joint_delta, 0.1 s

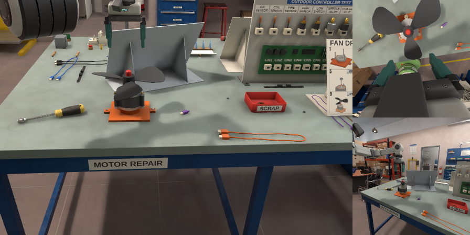R joints -48 85 81 107 -88 -100 -70, 753 -40 1169, 0 0 -100, 21 -98 0, 94. Torso joints 565. Base. Camera -211 -298 1479, 86 8 -51, 11 -99 4

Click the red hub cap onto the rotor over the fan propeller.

done
